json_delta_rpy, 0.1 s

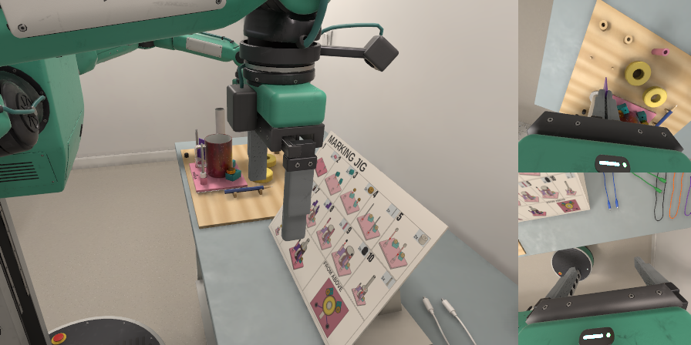R 424 -548 385, 0 0 -100, 0 -100 0, 110. L 631 389 163, 1 1 -100, 26 -97 -1, 2. Base. Camera 313 -871 579, 26 86 -44, 96 -27 2

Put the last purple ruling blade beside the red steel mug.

{"right": {"position": {"x": -0.3, "y": -0.1, "z": 0.1}}, "left": {"position": {"x": -16.7, "y": -19.0, "z": 12.1}, "rotation": {"roll": 0.1, "pitch": 0.3, "yaw": 4.6}, "grip": 0.00}}
